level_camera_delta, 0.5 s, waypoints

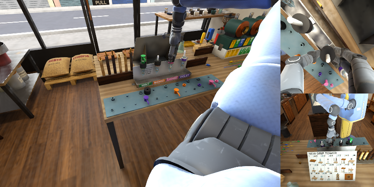R 225 407 850, 0 100 3, 38 -3 92, 36, tips 0 -31 176, 15 27 178, -15 28 178. Base. Camera 1374, 0 66 75, 100 0 0

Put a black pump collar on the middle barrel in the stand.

R501502500500478500507t500497500i500504500m500504500 B500500500
